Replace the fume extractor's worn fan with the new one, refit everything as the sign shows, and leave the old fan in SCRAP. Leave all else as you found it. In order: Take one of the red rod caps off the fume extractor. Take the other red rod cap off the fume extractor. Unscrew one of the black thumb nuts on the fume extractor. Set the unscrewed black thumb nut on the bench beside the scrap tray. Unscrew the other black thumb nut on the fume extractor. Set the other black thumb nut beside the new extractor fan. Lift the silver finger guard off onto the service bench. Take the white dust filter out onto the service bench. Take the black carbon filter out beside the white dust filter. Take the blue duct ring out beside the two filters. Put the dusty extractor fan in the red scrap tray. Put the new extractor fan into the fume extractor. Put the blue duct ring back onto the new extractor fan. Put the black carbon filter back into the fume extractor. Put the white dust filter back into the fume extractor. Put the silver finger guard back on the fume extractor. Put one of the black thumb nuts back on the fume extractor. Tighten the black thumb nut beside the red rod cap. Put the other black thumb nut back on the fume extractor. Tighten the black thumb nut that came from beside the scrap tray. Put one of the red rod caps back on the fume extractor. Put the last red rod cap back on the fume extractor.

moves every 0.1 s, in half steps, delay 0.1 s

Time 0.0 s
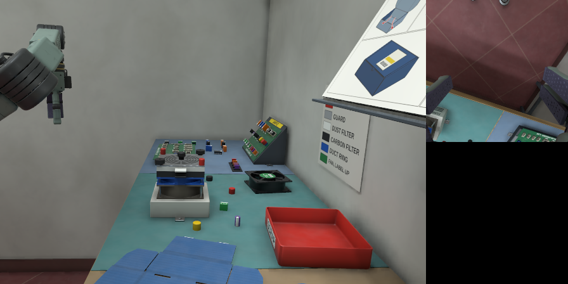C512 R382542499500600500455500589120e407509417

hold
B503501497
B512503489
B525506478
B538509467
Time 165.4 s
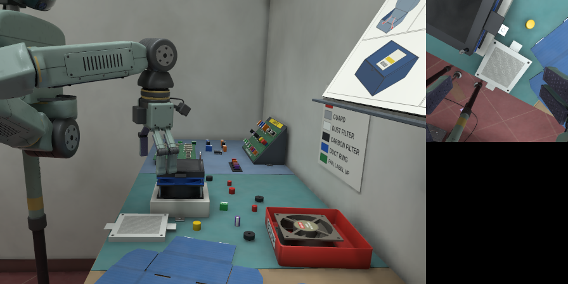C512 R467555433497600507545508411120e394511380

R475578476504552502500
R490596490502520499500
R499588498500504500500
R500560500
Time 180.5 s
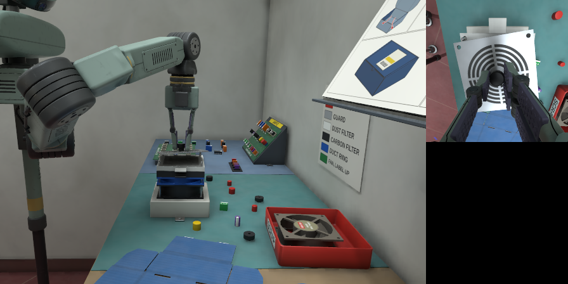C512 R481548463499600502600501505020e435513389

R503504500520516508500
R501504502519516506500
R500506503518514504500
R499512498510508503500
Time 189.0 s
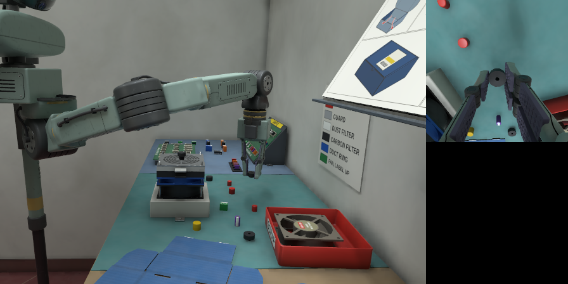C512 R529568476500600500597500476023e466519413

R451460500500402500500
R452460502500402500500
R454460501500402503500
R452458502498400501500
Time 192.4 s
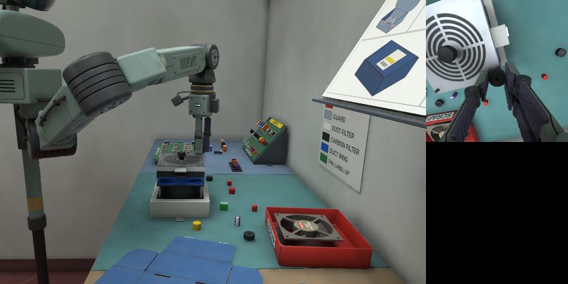C512 R493554477500600500532500595023e449509401

R503504500500616500500e502504499
R503504500500618500500e500504497
R503504500500618500500e502504499
R503504500499616498500e497496500
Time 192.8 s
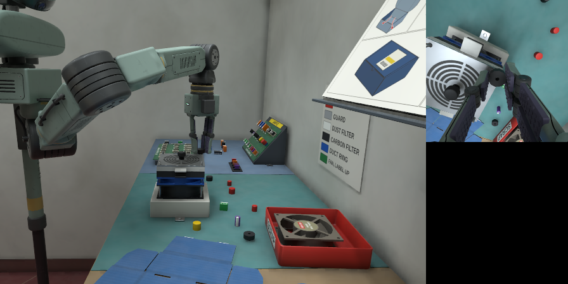C512 R493554477500600500592500540023e449509401

R502504499499616498500e500500500
R502504499500616500500e497498500
R502504499500616500500e500500500
R502504499500616500500e504508499
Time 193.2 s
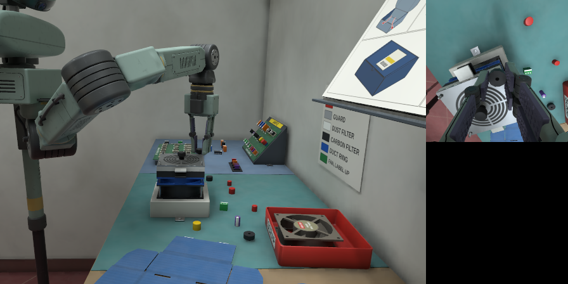C512 R493554477500600500591500458023e448508401

R502504499500616500500e502504499
R502504499500618500500e500500500
R502504499500616500500e500500500
R502502499500616500500e498496501
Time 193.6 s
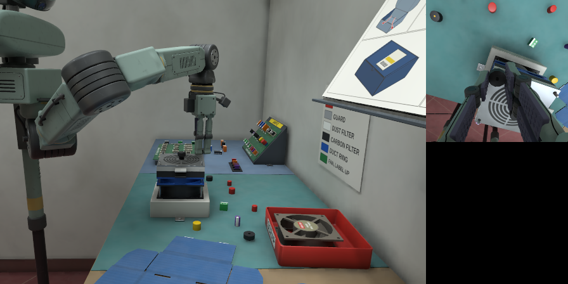C512 R493554477500600500530500405023e448509400

R502502499500618500500e500500500
R502502499500618500500e504508499
R502502499500616500500e500502500
R502502499500618500500e500502500
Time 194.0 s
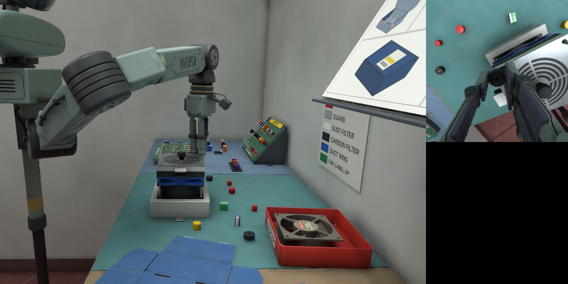C512 R493554477500600500450500413023e449509400

R502502499500618500500e497496500
R502502499500616500500e499498498
R500502500500606500500
R500502500500568500500
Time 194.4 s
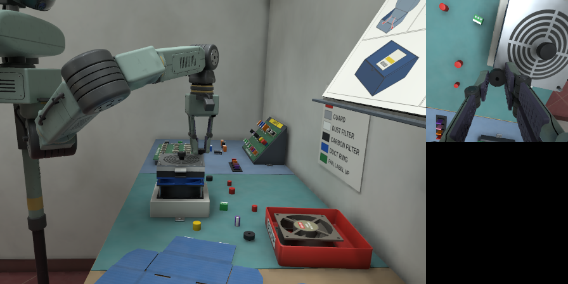C512 R493554477500600500402500481023e448508401

R500502500500526500500e496494501
hold
hold
R500502500500456500510
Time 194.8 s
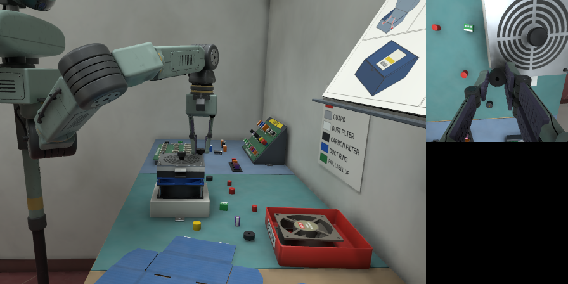C512 R493554477500600500400500501023e447506401

R500502500500410500509
R500502500500390500500
R500500500500390500500e530554498
R500500500500392500500e520534500
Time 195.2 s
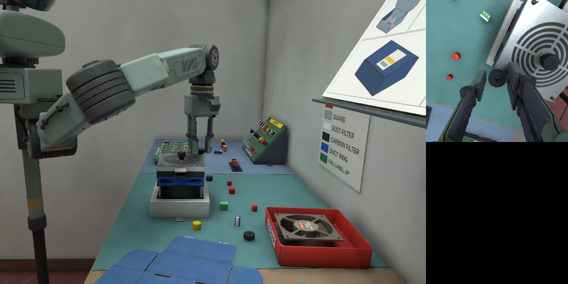C512 R493554477500600500418500443033e450512400

R500500500500392500500e508514501
R500500500499392498500e501500502
R500500500500390500500e503504500
R500500500500390500500e498494501
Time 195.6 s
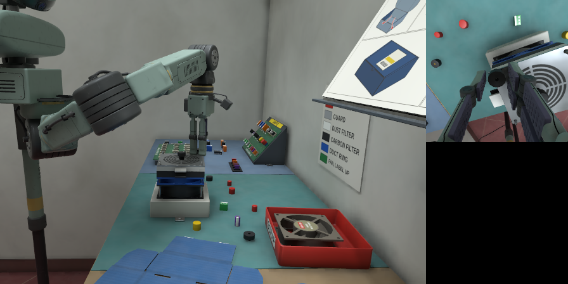C512 R493554477500600500482500402032e453517400

R500500500500392500500e498496501
R500500500500390500500e497496500
R500500500500390500500e503506500
R500500500500392500500e500500500
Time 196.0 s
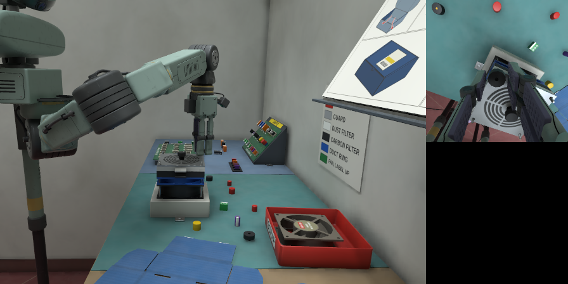C512 R493554477500600500558500418032e453517400

R500500500500392500500e497496500
R500500500500392500500e500500500
R500500500500392500500e502504499
R500500500500390500500e503504500
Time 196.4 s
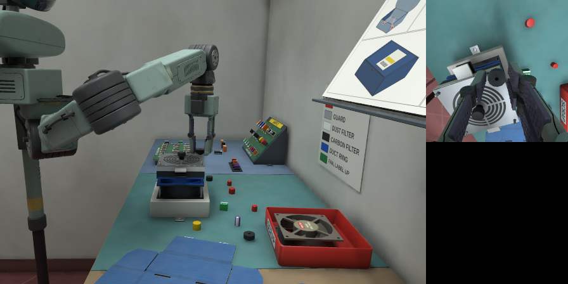C512 R493554477500600500598500483032e453517400

R500500500500390500500e497494500
R500500500500390500500e499500498
R500500500500388500500e497496500
R500502500500392500500e503504500
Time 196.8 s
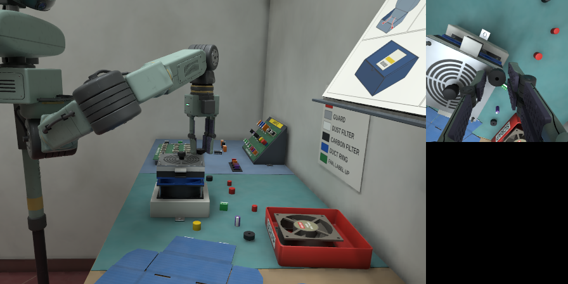C512 R493554477500600500581500558032e453517400

R500500500500390500500e500500500
R500500500500392500500e497496500
R500500500500392500500e500500500
R500500500500392500500e501500502
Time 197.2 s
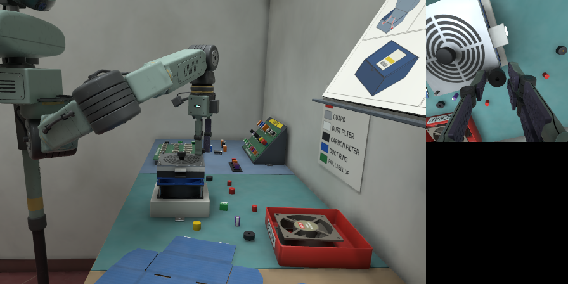C512 R493554477500600500515500599032e453517400

R500500500500392500500e503506500
R500500500500390500500
R501500502500406500485e504508499
R501502502500480500500e484470499
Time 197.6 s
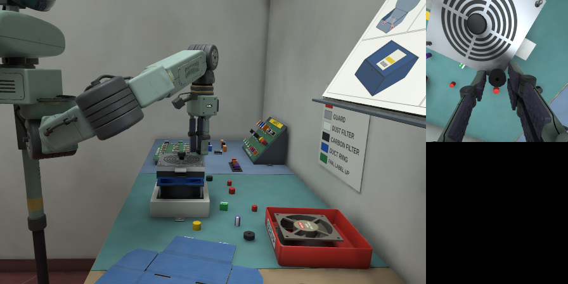C512 R493554477500600500440500580032e454519400

R499498498500562500500
R499498498500604500500
R500498500500612500500
R500498500500616500500e485472503
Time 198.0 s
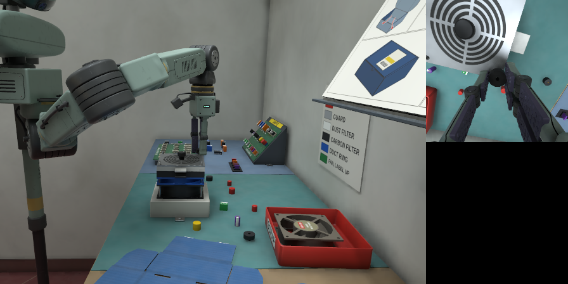C512 R494554477500600500479500598024e450512400

R500498500500612500492e501500502
R500498500500610500500e503504500
R498498501500612500500e501500502
R501498502500612500500e501500502
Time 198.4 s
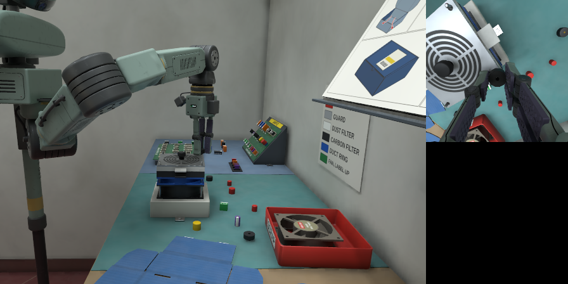C512 R493554477500600500557500582023e449509400

R501498502500614500500e498496501
R501498502500612500500e501498502
R501498502500612500500e500496500
R501498502500612500500e501498502
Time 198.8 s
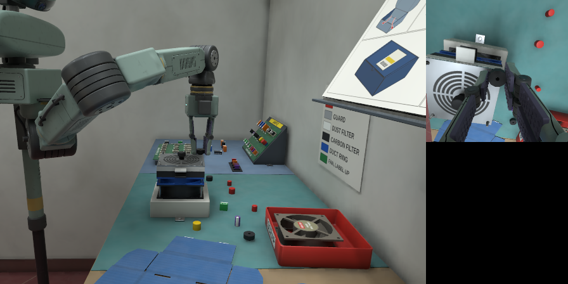C512 R493554477500600500599500515023e448509400

R503498500500614500500e501500502
R503498500500612500500e498496501
R503498500500614500500e501500502
R503498500500614500500e498496501
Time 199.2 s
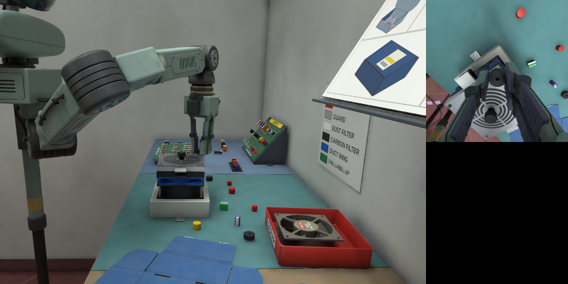C512 R493554477500600500579500439023e448508400

R503498500500616500500e500500500
R504498499500614500500e506510498
R504498499499612498500e503506498
R504498499499614498500e500500500
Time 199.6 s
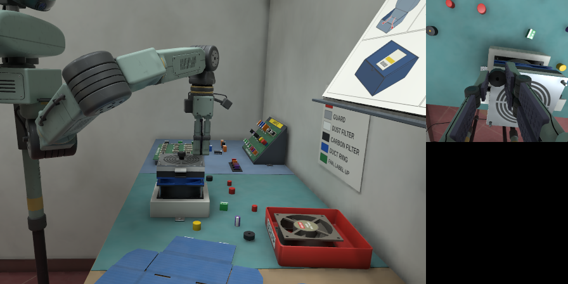C512 R493554477499600500509500400023e449509401

R503498498499616498500e499500498
R503498498499614498500e496494501
R503498498499612498500e499500498
R503498498499612498500e497496500
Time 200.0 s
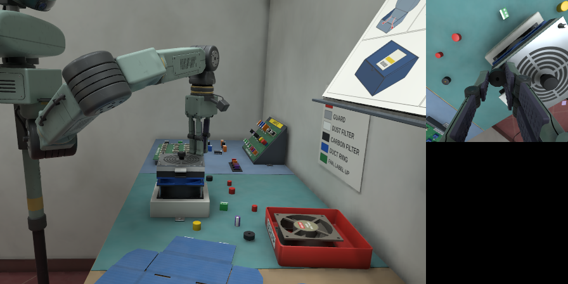C512 R493554478500600500433500426023e449509401

R500498497499612498500e497496500
R500496497499612498500
R500496497500606500500e477462506
R500496497500570500500
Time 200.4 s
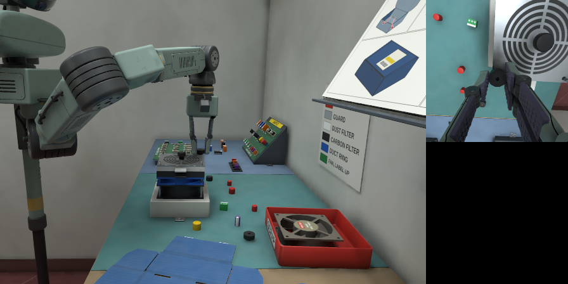C512 R493554478500600500400500498023e447507401

hold
hold
hold
R499496498500454500510
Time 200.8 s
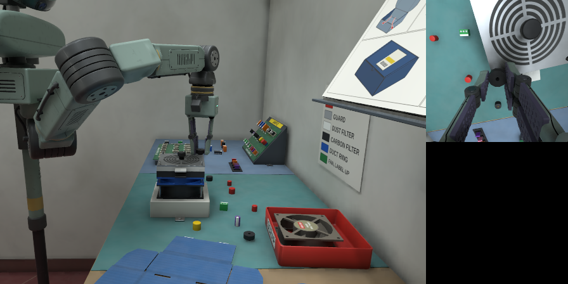C512 R493554477500600501402500518023e445503401

R499496498499410498509
R499496498499388498500e533554494
R500500500498388501500
R501502502498388501500
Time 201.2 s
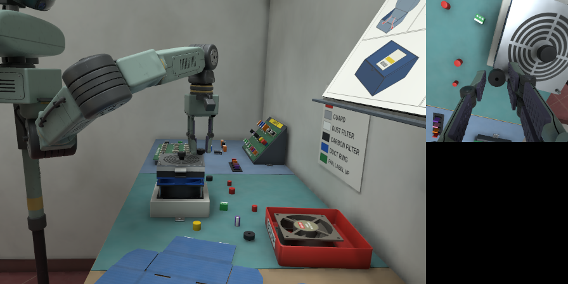C512 R493554477501600500409501458032e449510400

R500502500500388500500e517532500
R499500498500390500500e507516500
R500500500500390500500e500500500
R501500502500386500500e500498500
